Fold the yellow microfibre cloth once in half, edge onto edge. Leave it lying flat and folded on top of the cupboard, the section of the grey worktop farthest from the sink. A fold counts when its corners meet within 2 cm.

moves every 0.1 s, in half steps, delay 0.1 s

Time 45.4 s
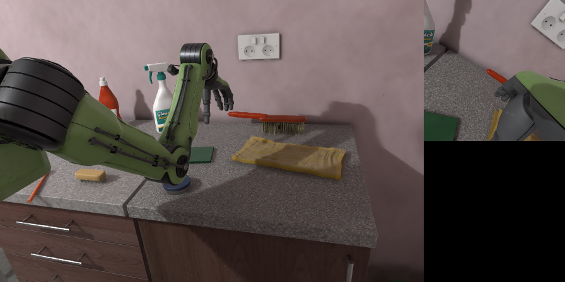C525 R496584479500600499543500590096t516488623i521605624m504606625r488606622e466586409

hold
hold
hold
hold
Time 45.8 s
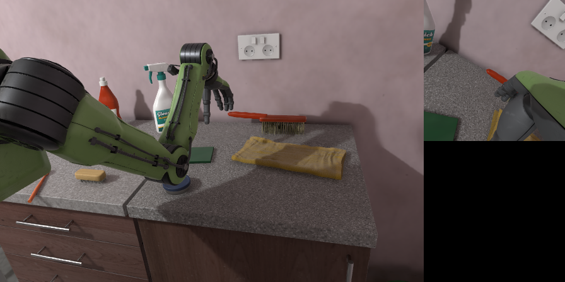C525 R496584479500600499543500590096t516488623i521605624m504606625r488606622e466586409

done
